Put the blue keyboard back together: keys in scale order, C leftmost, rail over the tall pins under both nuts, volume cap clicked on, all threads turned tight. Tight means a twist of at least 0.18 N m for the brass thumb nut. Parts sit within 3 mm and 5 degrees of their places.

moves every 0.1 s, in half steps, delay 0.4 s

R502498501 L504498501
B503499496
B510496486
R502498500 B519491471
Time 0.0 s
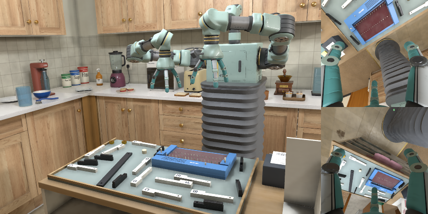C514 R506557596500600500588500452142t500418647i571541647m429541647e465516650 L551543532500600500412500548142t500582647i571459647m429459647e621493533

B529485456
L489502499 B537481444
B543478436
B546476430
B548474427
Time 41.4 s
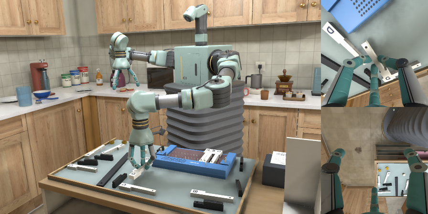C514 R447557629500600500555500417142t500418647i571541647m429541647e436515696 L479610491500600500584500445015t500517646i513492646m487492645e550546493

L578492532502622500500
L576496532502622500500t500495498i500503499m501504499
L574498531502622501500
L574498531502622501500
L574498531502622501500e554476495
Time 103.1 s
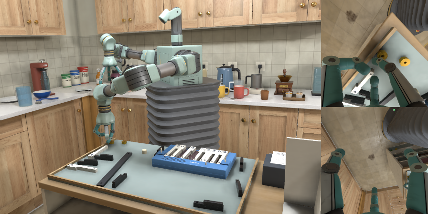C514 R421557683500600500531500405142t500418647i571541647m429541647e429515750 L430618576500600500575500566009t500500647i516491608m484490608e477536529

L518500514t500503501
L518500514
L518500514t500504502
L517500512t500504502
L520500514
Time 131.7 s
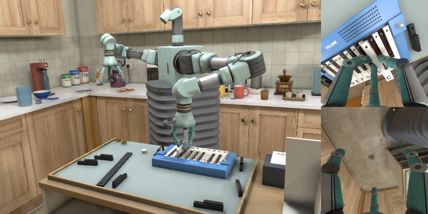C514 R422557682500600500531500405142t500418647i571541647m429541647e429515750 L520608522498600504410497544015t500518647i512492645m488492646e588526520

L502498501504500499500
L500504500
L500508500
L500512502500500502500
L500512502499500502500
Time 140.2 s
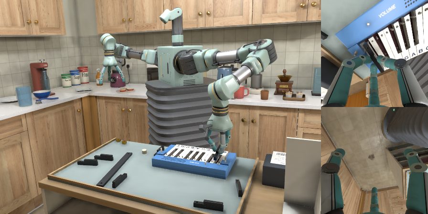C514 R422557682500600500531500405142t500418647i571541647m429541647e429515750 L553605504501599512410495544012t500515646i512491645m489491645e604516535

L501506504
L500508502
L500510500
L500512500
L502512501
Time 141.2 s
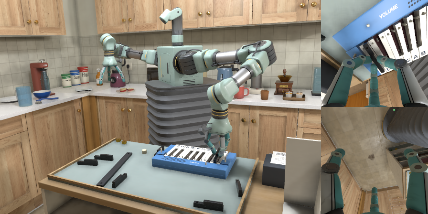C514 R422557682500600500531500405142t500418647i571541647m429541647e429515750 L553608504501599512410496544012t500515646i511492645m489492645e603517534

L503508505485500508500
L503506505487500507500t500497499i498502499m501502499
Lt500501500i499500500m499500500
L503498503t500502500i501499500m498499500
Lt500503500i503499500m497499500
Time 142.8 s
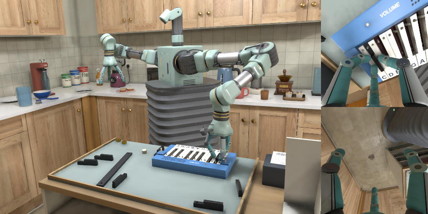C514 R422557682500600500531500405142t500418647i571541647m429541647e429515750 L553612504496600502411495544021t500519647i516490646m484490646e607519538

L496468501t500502500i502499500m498499500
L485442500500494500500
L450426490500470500500
L411432481500440500500e460506455
L380452473500412502500e437530431
L370472469500396502500e423542423
L375488470500390502500e417544424
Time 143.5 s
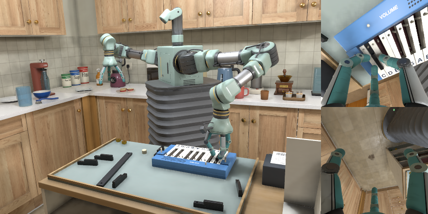C514 R422557682500600500531500405142t500418647i571541647m429541647e429515750 L552608504496600502410495544025t500521647i518490647m482490647e607518538

L384496474502386501500
L391494476500386502500
L395496477500386502500
L398496478500386502500
L400496478502386501500
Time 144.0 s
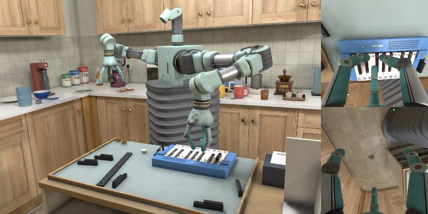C514 R421557682500600500531500405142t500418647i571541647m429541647e429515750 L531600498495600500401495489027t500521647i519489647m481489647e596522527

L402496479502386501500
L402496479502386501500
L402498479502386501500
L401498477502386501500
L398496478504386501500
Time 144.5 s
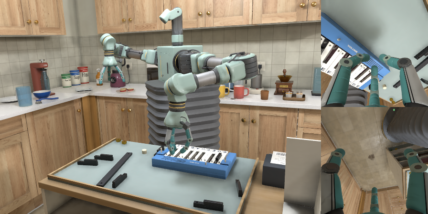C514 R422557682500600500531500405142t500418647i571541647m429541647e429515750 L509599493496600497439495421027t500521647i519489647m481489647e578527515

L395496477504386501500
L389496477504386499500e374506482
L384502474504386499500
L375512472502388500500
L377528471502396500500
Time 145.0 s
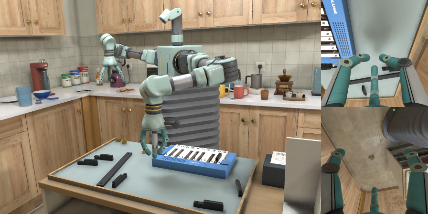C514 R422557682500600500531500405142t500418647i571541647m429541647e429515750 L488599488498600497515497401027t500521647i519489647m481489647e557529507

L404548481502418501500
L443560488500444502500
L478546495500470502500
L496524499
hold
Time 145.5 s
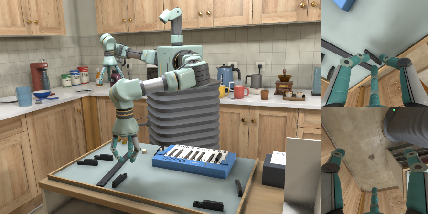C514 R422557682500600500531500405142t500418647i571541647m429541647e429515750 L464601482500600499581499442027t500521647i519489647m481489647e530532506

hold
L501498504498500500500
hold
hold
hold
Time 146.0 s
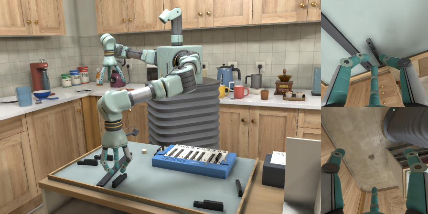C514 R422557682500600500531500405142t500418647i571541647m429541647e429515750 L456610480500600501593500464027t500521647i519489647m481489647e520536507

L502508501
L505518503500502500500
L503528503
L502530501
L500528502500502500500
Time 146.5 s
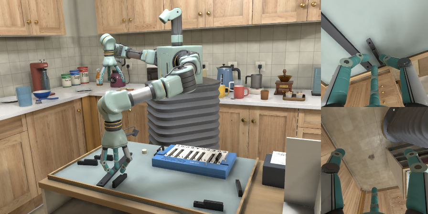C514 R421557682500600500531500405142t500418647i571541647m429541647e429515750 L456610480500600500593500464027t500521647i519489647m481489647e520536507

L500522502
hold
hold
hold
Lt500495500i496502500m504502500
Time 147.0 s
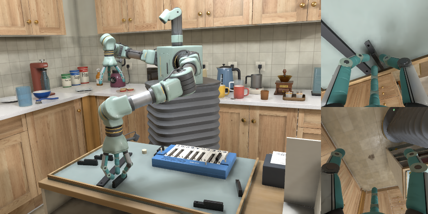C514 R422557682500600500531500405142t500418647i571541647m429541647e429515750 L456615480500600500593500463027t500521647i519489647m481489647e520539508

Li496503500m504503500
Lt500495500i496503500m504503500
Lt500498499i498501499m502501499
Lt500495498i494503497m506503497
Lt500494497i493504496m507504496
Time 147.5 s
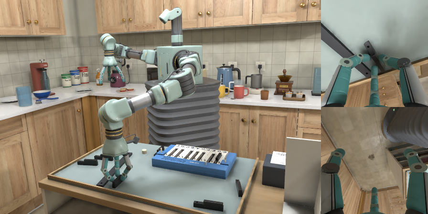C514 R422557682500600500531500405142t500418647i571541647m429541647e429515750 L456617480500600500593500462023t500519647i517490647m483490647e519540508

Li494504497m506504497
Li497503498m503503498
Li498503499m502503499
Lt500495498
hold
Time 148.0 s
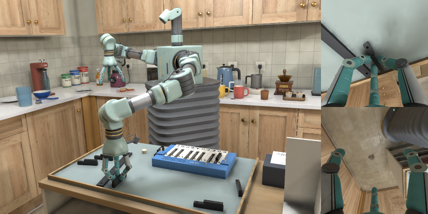C514 R422557682500600500531500405142t500418647i571541647m429541647e429515750 L456617480500600500593500462013t500516646i512492645m488492645e519540508

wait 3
Li499504499m501504499
hold
hold
L505482505
L514468507500504500500
L547454515500528500500
L581452525502558500500
L609460532504586501500
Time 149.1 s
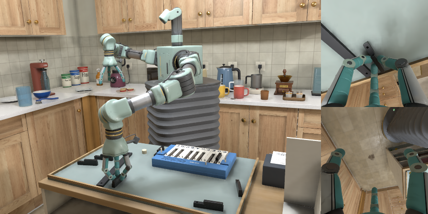C514 R422557682500600500531500405142t500418647i571541647m429541647e429515750 L456617480500600500593500462013t500516646i512493645m488493645e519540508

L618470536504602501500
L614480535507608502500
L605486533505610503500
L599488531505612503500t500494497i500504499m500504499
L594490530505612503500
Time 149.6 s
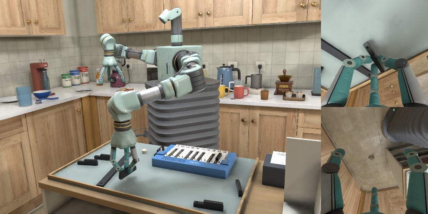C514 R421557682500600500531500405142t500418647i571541647m429541647e429515750 L466610483500600501580500441013t500516646i512493645m488493645e532535506

L592488528505612503500
L590488529505612505500
L588488529505614505500
L587488527506614507500e576486522
L587488527506612507500e574486525
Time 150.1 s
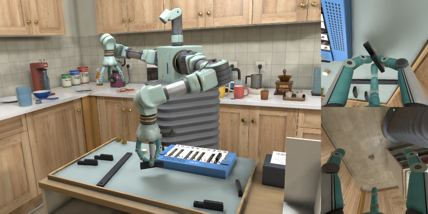C514 R422557682500600500531500405142t500418647i571541647m429541647e429515750 L488608489500600504516504401013t500516646i512493645m488493645e554531507

L589490527506612509500e576488530
L592488528506612509500e577484534
L594490530507612511500e576480539
L599488531507612511500e579474544
L605488533505612511500e576466549
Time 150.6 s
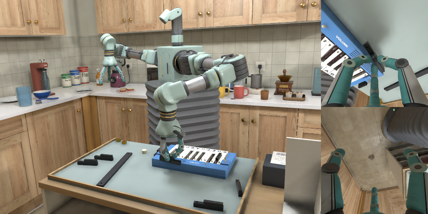C514 R422557682500600500531500405142t500418647i571541647m429541647e429515750 L506606495501600507440506420013t500516646i512493645m488493645e571528511

L614488535505612513500e581460558
L621490538505608513500e583458566
L610498534505588511500e571470560
L588508529504562507500
L554510519501534504500
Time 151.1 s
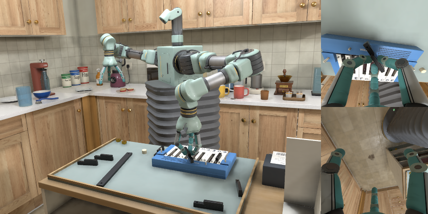C514 R422557682500600500531500405142t500418647i571541647m429541647e429515750 L525604501501599511401502487013t500516646i512493645m488493645e587523520

L527508510
hold
hold
hold
hold
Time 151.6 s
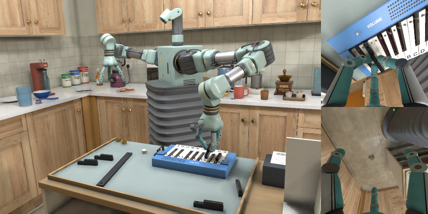C514 R422557682500600500531500405142t500418647i571541647m429541647e429515750 L546605507501599514410495542013t500516646i512493645m488493645e600517531

L502498501500500498500
L502500500501500496500
L500504500
L500506500
L500510502
L500512502
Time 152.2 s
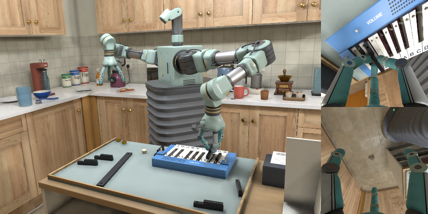C514 R422557682500600500531500405142t500418647i571541647m429541647e429515750 L547605507501599513410495544013t500516646i512493645m488493645e601517532

L502512501
L502512501498500500500
L502510501497500503500
L501510504495500503500t500495498i496502498m504502498
L503510505491500504500
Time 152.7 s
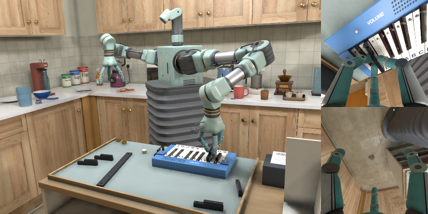C514 R421557682500600500531500405142t500418647i571541647m429541647e429515750 L547607507503599514410496544013t500516646i512493645m488493645e600517530

L503510505489500505500
L503510505487500505500
L503508505487500507500t500496499i499503499m502503499
L503500505489500507500t500499500i500501500m500501500
L503494505t500501500i501500500m499500500
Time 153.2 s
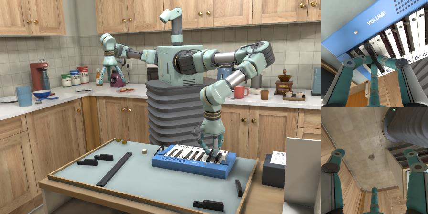C514 R422557682500600500531500405142t500418647i571541647m429541647e429515750 L547610507502599512410496544012t500516646i511492645m489492645e600518531

Lt500502499i502499500m498499500
L502492501i502499500m498499500
hold
hold
Lt500500501i502499501m498500501
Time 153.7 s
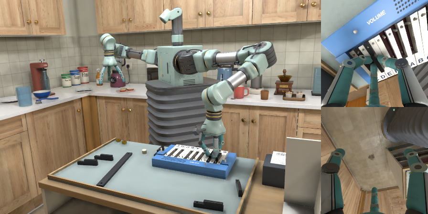C514 R422557682500600500531500405142t500418647i571541647m429541647e429515750 L547612507498600504411496545013t500517647i511492645m489492645e603519534

Lt500501501i503499501m497499501
Lm497499501
Li503500501m497499501
L495484503t500502500i503499501m497499501
L479462507500502500500
L446448514500510500500t500502500e481494480
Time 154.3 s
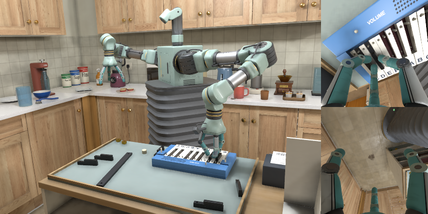C514 R422557682500600500531500405142t500418647i571541647m429541647e429515750 L547611507497600504411496545019t500519646i514491646m486491646e604518534

L403452523500522500500m499500500e448504451
L367468529498536500500m499500500e415518425
L346484535498546500500i501500500e391528410
L340492536498554500500e372538409
L338496537498560500500
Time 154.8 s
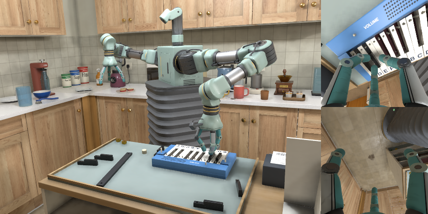C514 R422557682500600500531500405142t500418647i571541647m429541647e429515750 L543606508497600504412496547024t500521647i517490647m483490647e603517534

L341496538499566502500
L339496539499570502500
L341496538499572502500
L339498539498572500500
L338498537498572500500e328544471
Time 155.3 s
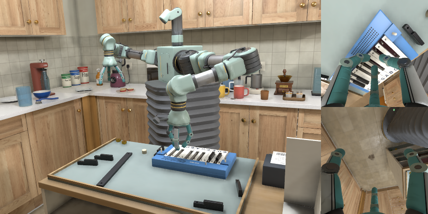C514 R421557682500600500531500405142t500418647i571541647m429541647e429515750 L511603515499600503433497574026t500521647i518490647m482490647e582522517

L338496537496570501500e325536486
L338496537496568501500
L341496538496564501500
L341500538496560501500
L342506538497554503500
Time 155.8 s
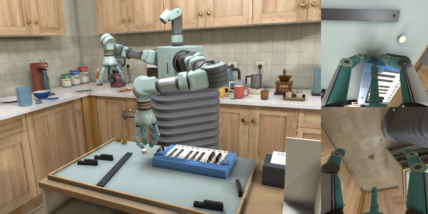C514 R421557682500600500531500405142t500418647i571541647m429541647e429515750 L478603522500600503478497598026t500521647i518490647m482490647e550533506

L362518533499544502500
L399536524498530500500
L440540515498518500500
hold
L493512504
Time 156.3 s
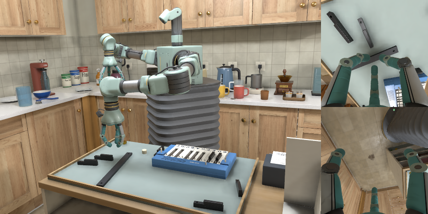C514 R421557682500600500531500405142t500418647i571541647m429541647e429515750 L444604529500600501521499598026t500521647i518490647m482490647e515537508

hold
hold
hold
L502508500
L502520500
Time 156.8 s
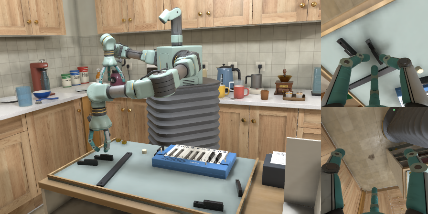C514 R422557683500600500531500405142t500418647i571541647m429541647e429515750 L434610531501600500532500595026t500521647i518490647m482490647e501540514

L502530500
L502534500
L502528501
L502522501
hold
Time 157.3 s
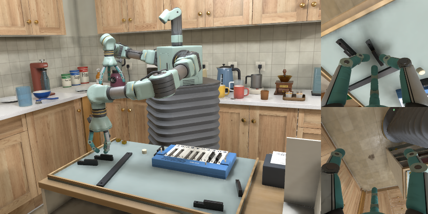C514 R421557683500600500531500405142t500418647i571541647m429541647e429515750 L433612531500600500532500595026t500521647i518490647m482490647e501541514

hold
hold
Lt500496500i496502500m504502500
Lt500495500
Lt500495500i496502500m505503500
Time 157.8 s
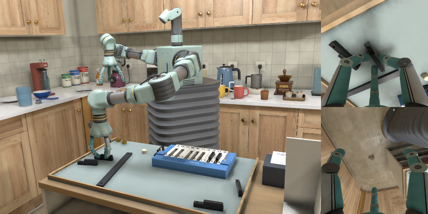C514 R421557682500600500531500405142t500418647i571541647m429541647e429515750 L434617531500600500532500595026t500521647i518490647m482490647e501544514

Lt500498499i497501499m503502499
Lt500495498i493504497m507504497
Lm507504496
Lt500495498
Lt500494498m503504498
Lt500495498i496503498m503503498
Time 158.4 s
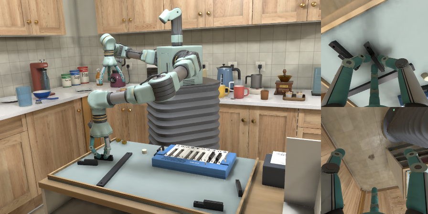C514 R421557682500600500531500405142t500418647i571541647m429541647e429515750 L433617531500600500532500595017t500517647i515491647m486492647e501544514

hold
hold
hold
hold
hold
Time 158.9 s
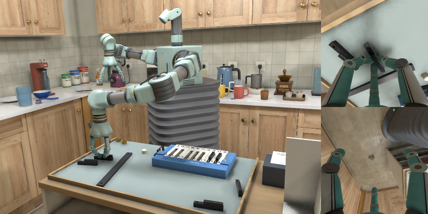C514 R421557682500600500531500405142t500418647i571541647m429541647e429515750 L433617531500600500532500595012t500516646i511492645m490493645e501544514

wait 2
L502480501
L506460500500498502500
L522424497502492501500
L546402493502482500500
L587406484504468499500i498504498m503504498
L624430477504456499500
L652462472504446499500
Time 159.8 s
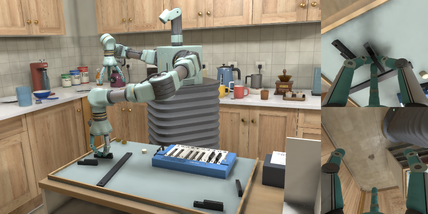C514 R421557682500600500531500405142t500418647i571541647m429541647e429515750 L434614531500600500531500595011t500516646i510492645m490492645e501543514

L663482469506438499500
L667494468505432497500
L667498468507428496500
L666498470507426494500
L666498470507424494500
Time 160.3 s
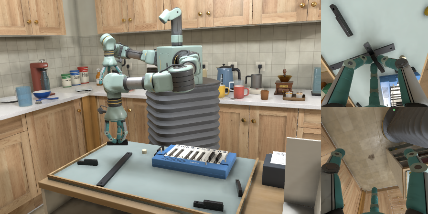C514 R422557683500600500531500405142t500418647i571541647m429541647e429515750 L454599527499600502506498600011t500516646i510493645m490493645e519535507

L666498470507424494500
L666496470507426494500
L666496470505430495500
L666498470504434493500e639456568
L666502470504440493500e631462576
